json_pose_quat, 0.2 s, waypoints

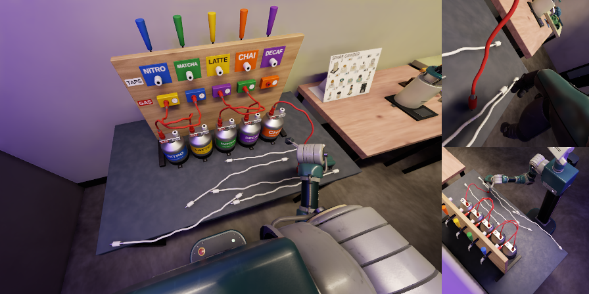R 281 -504 116, -20 -14 -97, 27 -96 8, 56, tips 15 11 124, 24 82 126, 6 82 125, -10 40 66, -21 39 60. Base. Head -16 56. Camera 119 -24 720, 54 -15 -83, -28 -96 0
{"arm": {"position": [0.281, -0.504, 0.116], "rotation": [0.057, 0.984, 0.130, -0.111], "gripper": 0.056, "thumb": [0.015, 0.011, 0.124], "index": [0.024, 0.082, 0.126], "middle": [0.006, 0.082, 0.125], "ring": [-0.010, 0.040, 0.066], "little": [-0.021, 0.039, 0.060]}, "base": [0.000, 0.000, 0.000], "head": [-0.283, 0.978]}

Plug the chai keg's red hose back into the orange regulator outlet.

{"arm": {"position": [0.287, -0.512, 0.104], "rotation": [0.003, 0.996, 0.083, -0.007], "thumb": [0.015, 0.012, 0.125], "ring": [-0.010, 0.040, 0.067]}}
